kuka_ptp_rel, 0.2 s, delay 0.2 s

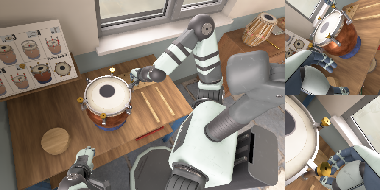R joints 149 16 42 131 66 -5 46, 433 -204 289, 0 -1 -100, 76 -65 0, 16, tips 13 24 104, 20 57 106, 5 47 102, -8 37 47. L joints 149 73 51 123 57 -29 -88, 397 242 322, -3 -1 -100, -51 86 0, 43, tips 13 -12 105, 20 -67 105, 5 -67 105, -8 -34 55. Torso joints 715. Base. Camera 246 316 1012, 13 -54 -83, -90 -42 13

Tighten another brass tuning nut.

R: PTP_REL {A1 0.06, A2 0.08, A3 -0.01, A4 0.13, A5 0.00, A6 0.04, A7 0.04}
R: GRIP(33.8)
R: SET_thumb({thumb_x 0.1, thumb_y -10.3, thumb_z 0.2})
R: SET_index({index_x -0.2, index_y 6.8, index_z 0.0})
R: SET_middle({middle_x 0.0, middle_y 15.0, middle_z 2.1})
R: SET_ring({ring_x 0.0, ring_y -0.2, ring_z 3.3})
L: PTP_REL {A1 0.06, A2 0.02, A3 0.04, A4 0.13, A5 0.03, A6 0.03, A7 0.10}
L: GRIP(43.1)
